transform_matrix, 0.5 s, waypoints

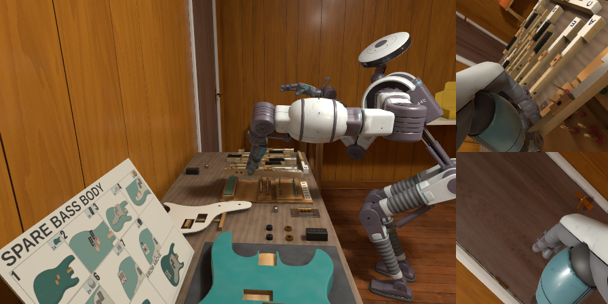R 687 -91 290, 49 87 -8, 86 -47 20, 119, tips 21 -14 152, 30 130 154, 6 130 155. L 501 800 87, 30 11 -95, -40 91 -2, 7, tips 22 -43 153, 34 -70 154, 9 -70 155. Base. Camera -36 1827 490, 51 -82 -28, -85 -52 -4
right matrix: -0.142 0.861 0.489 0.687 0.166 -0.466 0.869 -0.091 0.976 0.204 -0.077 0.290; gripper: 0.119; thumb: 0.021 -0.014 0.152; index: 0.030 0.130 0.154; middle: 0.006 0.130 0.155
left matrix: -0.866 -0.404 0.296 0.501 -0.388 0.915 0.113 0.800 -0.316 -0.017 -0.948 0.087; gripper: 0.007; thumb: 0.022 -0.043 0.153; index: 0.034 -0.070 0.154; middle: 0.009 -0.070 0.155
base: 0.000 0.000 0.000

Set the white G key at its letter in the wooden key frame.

right matrix: -0.141 0.861 0.489 0.687 0.166 -0.467 0.869 -0.092 0.976 0.204 -0.077 0.290
left matrix: -0.874 -0.404 0.269 0.502 -0.393 0.914 0.097 0.801 -0.286 -0.021 -0.958 0.060; gripper: 0.000; thumb: 0.023 -0.060 0.148; index: 0.033 -0.063 0.151; middle: 0.008 -0.061 0.150
